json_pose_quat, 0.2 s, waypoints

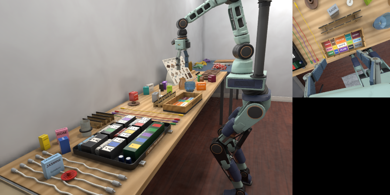R 372 228 1041, 0 0 -100, -6 -100 0, 114. Base. Camera -147 1508 1235, 53 -80 -28, -85 -53 -7
{"arm": {"position": [0.372, 0.228, 1.041], "rotation": [0.000, 1.000, -0.031, -0.001], "gripper": 0.114}, "base": [0.000, 0.000, 0.000]}

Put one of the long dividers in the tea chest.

{"arm": {"position": [0.399, 0.219, 1.014], "rotation": [0.000, 0.987, -0.161, -0.001], "gripper": 0.074}}
